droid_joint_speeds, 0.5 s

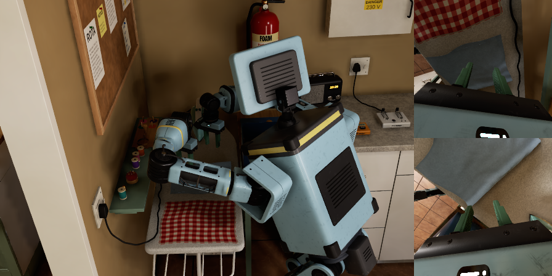R joints 123 12 -84 83 96 -98 -28, 514 -10 1010, 0 0 -100, 98 18 0, 46. L joints 135 39 -99 103 -76 90 -17, 497 181 1015, 0 0 -100, 98 19 0, 46. Torso joints 404. Base. Camera -681 1222 2095, 60 -60 -52, -73 -68 -6

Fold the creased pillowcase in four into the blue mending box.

[0.02, -0.19, 0.02, -0.42, -0.04, -0.03, -0.90, 0.52, 0.15, 0.08, -0.07, 0.32, 0.08, -0.06, 0.88, 0.52, -0.004, 0.000, 0.000, 0.000]
